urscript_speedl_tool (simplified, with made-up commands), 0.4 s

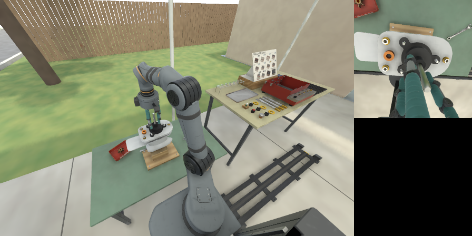R -142 493 505, 0 100 1, 24 0 97, 52. Base. Camera 865, 0 67 74, 100 0 0

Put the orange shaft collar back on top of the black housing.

speedl(in_tool([0.026, -0.066, 0.000, 0.00, 0.01, 0.67]), a=5)
rq_move(151)
set_base([0.000, 0.000, 0.000])
